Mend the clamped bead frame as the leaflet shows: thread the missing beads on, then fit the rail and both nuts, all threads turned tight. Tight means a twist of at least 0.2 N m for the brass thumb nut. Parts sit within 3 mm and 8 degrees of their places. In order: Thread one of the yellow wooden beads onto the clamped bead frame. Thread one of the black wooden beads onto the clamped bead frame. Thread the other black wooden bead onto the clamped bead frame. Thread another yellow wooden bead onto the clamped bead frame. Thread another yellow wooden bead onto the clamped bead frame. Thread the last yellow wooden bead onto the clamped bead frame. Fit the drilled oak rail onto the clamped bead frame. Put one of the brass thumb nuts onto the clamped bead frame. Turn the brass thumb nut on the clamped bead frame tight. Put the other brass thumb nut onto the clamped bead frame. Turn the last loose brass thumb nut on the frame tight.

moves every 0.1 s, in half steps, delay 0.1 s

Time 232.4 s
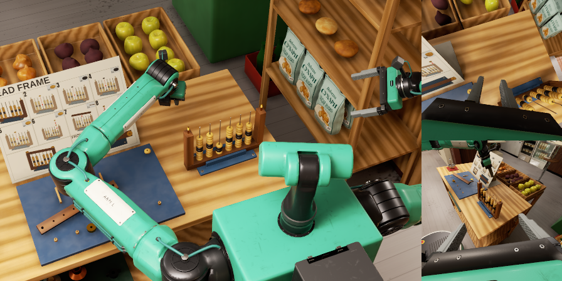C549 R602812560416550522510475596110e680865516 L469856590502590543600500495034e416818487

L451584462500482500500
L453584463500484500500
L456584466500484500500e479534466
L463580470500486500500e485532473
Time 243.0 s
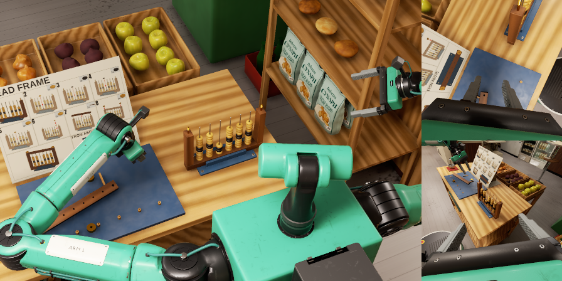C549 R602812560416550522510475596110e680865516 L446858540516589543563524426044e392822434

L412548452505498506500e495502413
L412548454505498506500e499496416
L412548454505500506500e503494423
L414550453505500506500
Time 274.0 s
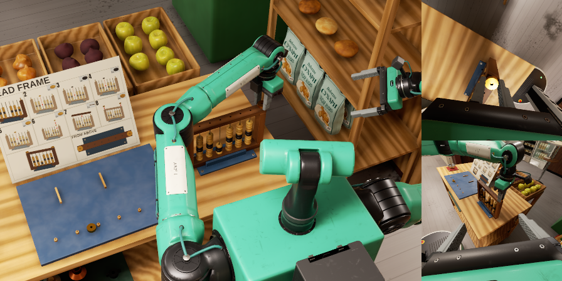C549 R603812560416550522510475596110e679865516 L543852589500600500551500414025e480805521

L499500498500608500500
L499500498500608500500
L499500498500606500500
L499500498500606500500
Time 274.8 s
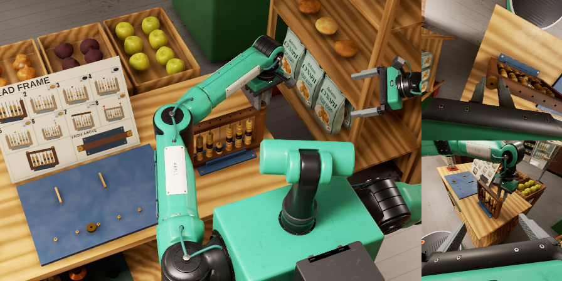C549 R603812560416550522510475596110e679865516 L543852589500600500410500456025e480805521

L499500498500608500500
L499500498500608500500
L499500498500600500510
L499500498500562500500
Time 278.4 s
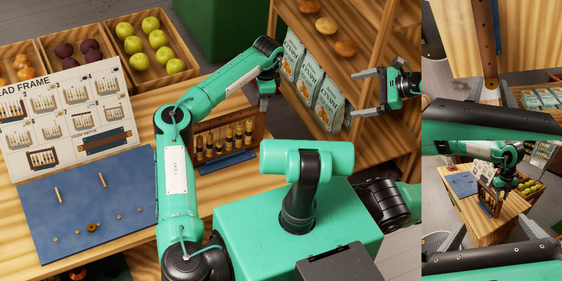C549 R603812560416550522510475596110e679865515 L544852589500600500468500595035e480805521

L499498498500478500500
hold
L499498496500500500465
hold
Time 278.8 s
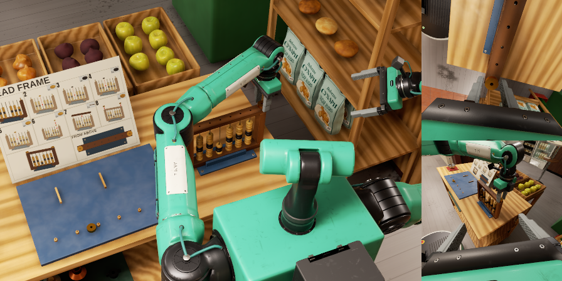C549 R603812560416550522510475596110e679865515 L544852589500600500451500587034e480805521

hold
hold
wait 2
L499498498500546500500
L499498498500592500500
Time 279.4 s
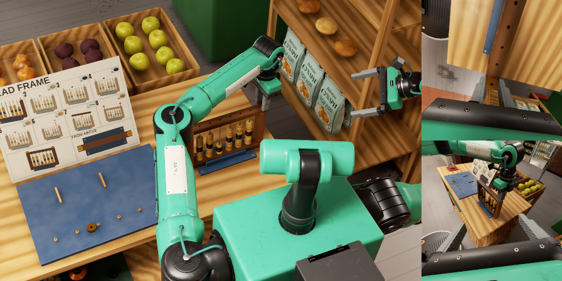C549 R603812560416550522510475596110e679865515 L544852589500600500464500593026e480805521

L499498498500606500500
L499498498500608500500
L499498498500608500500
L499498498500608500500
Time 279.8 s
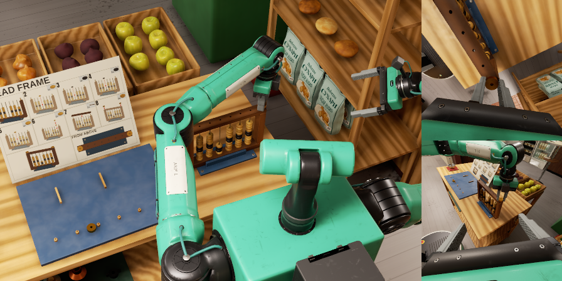C549 R603812560416550522510475596110e679865515 L544852589500600500543500590026e480805521

L499498498500608500500
L499498498500608500500
L499498498500606500500
L499498498500606500500
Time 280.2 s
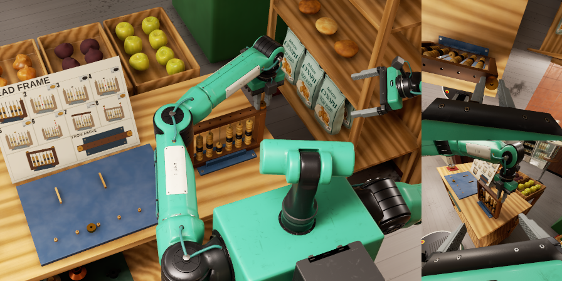C549 R603812560416550522510475596110e679865515 L543852589500600500595500530026e480805521

L499498498500608500500
L499498498500608500500
L499498498501608498500
L499498498501608498500
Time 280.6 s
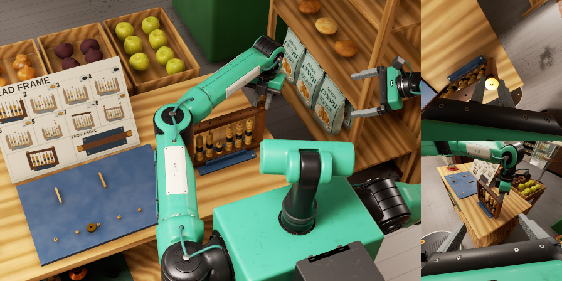C549 R603812560416550522510475596110e679865515 L543852589500600500587500450026e480805521

L499498498500608500500
L499498498500608500500
L499498498500608500500
L499498498500606500500
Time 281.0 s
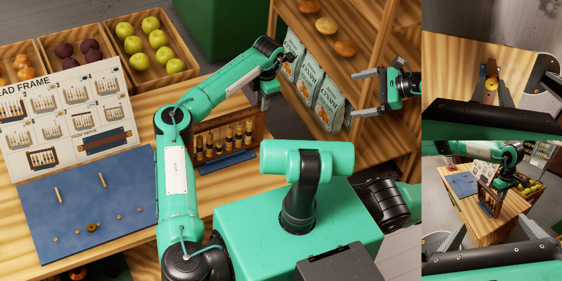C549 R603812560416550522510475596110e679865515 L543852589500600500522500402026e480805521

L499498498500606500500
L499498498500608500500
L499498498500608500500
L499498498500608500500
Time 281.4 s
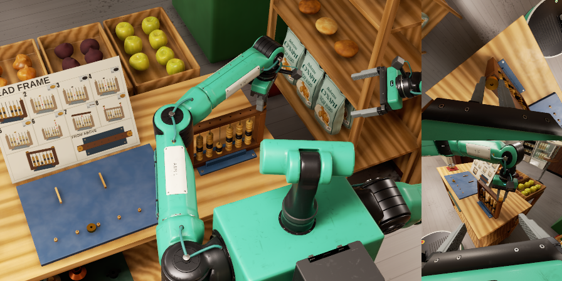C549 R603812560416550522510475596110e679865515 L543852589500600500444500417026e480806521

L499498498500608500500
L499498498500608500500
L499498498500608500500
L499498496500608500500
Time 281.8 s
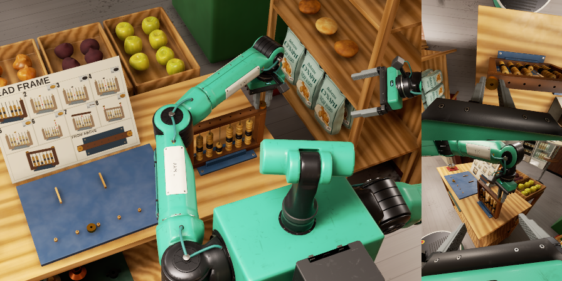C549 R603812560416550522510475596110e679865515 L543852589500600500401500485026e480806521

L499498496500606500500
L499498498500600500510
L499498498500562500500
L499498496500522500500
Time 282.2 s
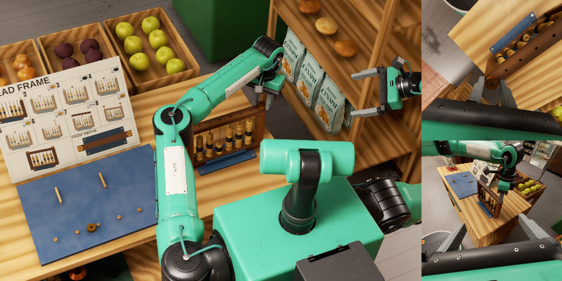C549 R603812560416550522510475596110e679865515 L543852589500600500413500550036e480806521

L499498496
L499498498500492500500
L499498498500452500500
L499498496500412500500e508510502
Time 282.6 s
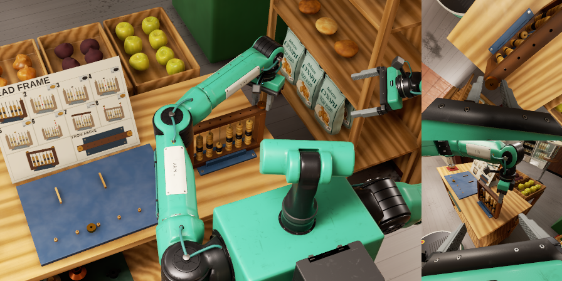C549 R603812560416550522510475596110e679865515 L543852589500600500407500538036e480806521

L499498498500396500500
L499498498500394500500
L499498498500392500500
L499498496500392500500
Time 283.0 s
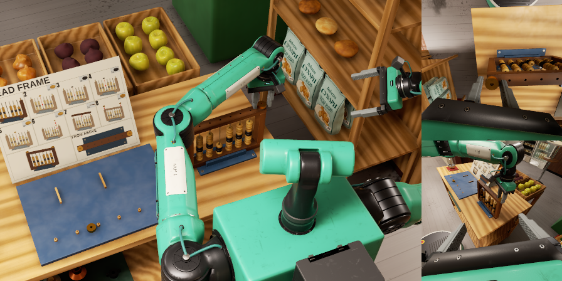C549 R603812560416550522510475596110e679865515 L544852589500600499409500459036e480807521

L499498498502392501500
L499498498502394501500
L497498497501394498500
L497498497501392498500
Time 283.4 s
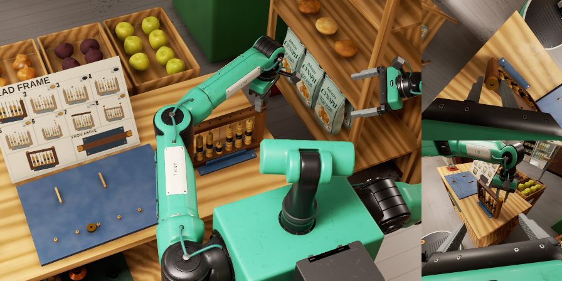C549 R603812560416550522510475596110e679865515 L543852589500600500467500405036e480806521

L499498496500392500500
L501498496500392500500
L499498498500392500500
L499496498500394500500
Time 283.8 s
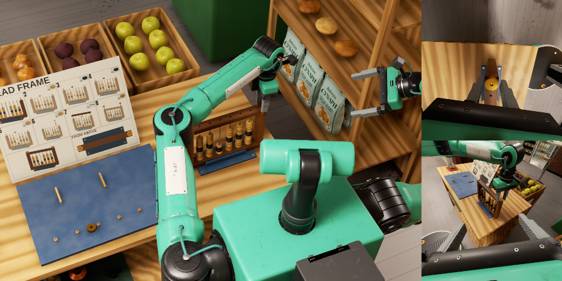C549 R603812560416550522510475596110e679865515 L543853589500600500548500412036e480806521

L499496496500394500500
L499498496502392501500
L499498498502392501500
L499498498501392498500
